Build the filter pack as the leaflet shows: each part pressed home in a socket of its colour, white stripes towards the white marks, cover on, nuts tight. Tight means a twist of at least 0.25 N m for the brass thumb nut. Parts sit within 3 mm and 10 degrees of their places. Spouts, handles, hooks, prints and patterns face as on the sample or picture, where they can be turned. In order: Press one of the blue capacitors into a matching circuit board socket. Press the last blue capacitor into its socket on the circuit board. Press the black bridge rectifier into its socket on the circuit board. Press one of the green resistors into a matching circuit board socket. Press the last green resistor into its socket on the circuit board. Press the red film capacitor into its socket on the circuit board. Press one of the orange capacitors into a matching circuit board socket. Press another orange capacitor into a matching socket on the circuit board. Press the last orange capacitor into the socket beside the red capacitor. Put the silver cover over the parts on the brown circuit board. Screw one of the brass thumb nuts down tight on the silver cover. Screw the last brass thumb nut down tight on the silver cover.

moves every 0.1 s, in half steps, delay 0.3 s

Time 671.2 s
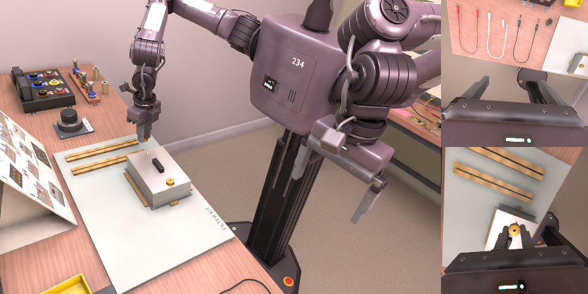C536 R460666473500600500544500590024e463567540 L559594351500600500433500574110e626524387

R501500502
hold
hold
hold
hold
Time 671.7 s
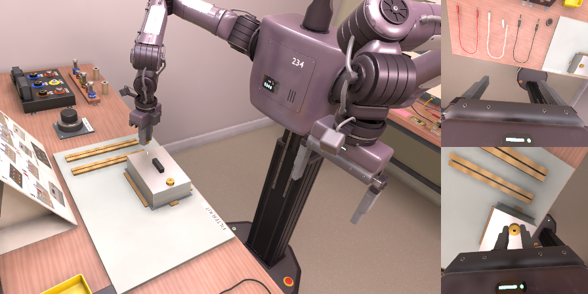C536 R461668473500600500542500591024e462568540 L559594350500600500433500574110e626524387

R503498501
hold
R502498499
hold
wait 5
R507506500
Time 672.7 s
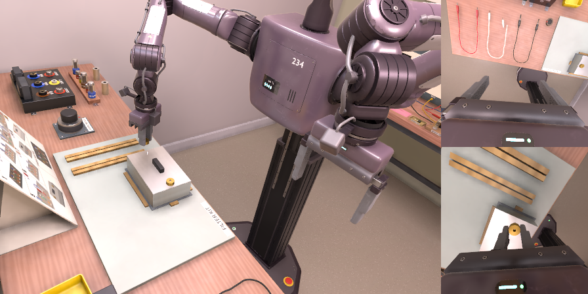C536 R461668473500600500542500591024e462568540 L559594350500600500433500574110e626524387

R512516500
R511526498e494516490
R509530499e493526493
R507526500
R503518501
R503512501
